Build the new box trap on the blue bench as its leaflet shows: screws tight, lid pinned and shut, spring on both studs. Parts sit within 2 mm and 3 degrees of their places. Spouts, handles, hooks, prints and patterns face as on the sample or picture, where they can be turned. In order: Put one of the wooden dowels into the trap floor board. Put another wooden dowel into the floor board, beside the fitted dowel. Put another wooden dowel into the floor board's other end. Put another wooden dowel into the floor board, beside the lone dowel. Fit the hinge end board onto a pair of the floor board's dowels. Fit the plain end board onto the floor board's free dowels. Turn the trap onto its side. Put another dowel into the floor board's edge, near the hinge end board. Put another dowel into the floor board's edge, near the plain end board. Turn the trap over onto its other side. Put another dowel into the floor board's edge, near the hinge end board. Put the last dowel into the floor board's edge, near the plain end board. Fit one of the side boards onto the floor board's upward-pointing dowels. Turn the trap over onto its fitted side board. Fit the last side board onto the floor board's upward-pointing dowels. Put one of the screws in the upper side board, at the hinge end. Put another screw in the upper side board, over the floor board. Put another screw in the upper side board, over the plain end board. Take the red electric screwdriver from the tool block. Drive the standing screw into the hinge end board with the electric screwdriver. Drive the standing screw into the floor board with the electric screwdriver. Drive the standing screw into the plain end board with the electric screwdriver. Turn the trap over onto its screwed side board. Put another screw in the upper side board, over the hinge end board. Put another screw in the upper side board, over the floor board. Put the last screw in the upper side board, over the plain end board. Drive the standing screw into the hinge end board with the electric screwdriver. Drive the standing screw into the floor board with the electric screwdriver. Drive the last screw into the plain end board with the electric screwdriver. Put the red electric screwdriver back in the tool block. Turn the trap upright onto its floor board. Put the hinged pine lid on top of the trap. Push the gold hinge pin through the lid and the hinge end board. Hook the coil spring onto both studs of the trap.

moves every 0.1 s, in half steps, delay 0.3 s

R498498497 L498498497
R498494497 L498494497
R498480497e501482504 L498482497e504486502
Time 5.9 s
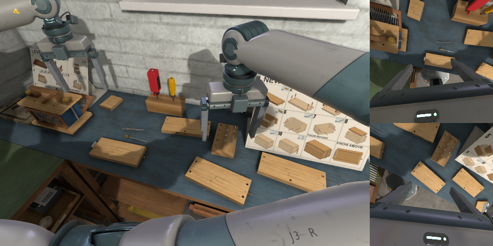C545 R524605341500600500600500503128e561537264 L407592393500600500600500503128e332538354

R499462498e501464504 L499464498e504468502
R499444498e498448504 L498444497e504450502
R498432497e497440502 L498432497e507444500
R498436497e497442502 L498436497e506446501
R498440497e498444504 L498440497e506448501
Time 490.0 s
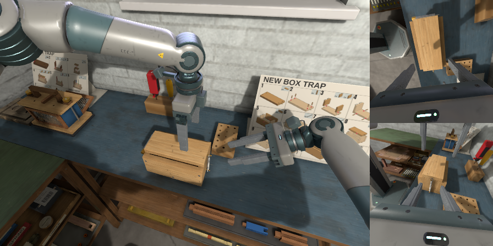C545 R528628343415550516519500598060e574589247 L497612352500600500533500594112e414525340

done
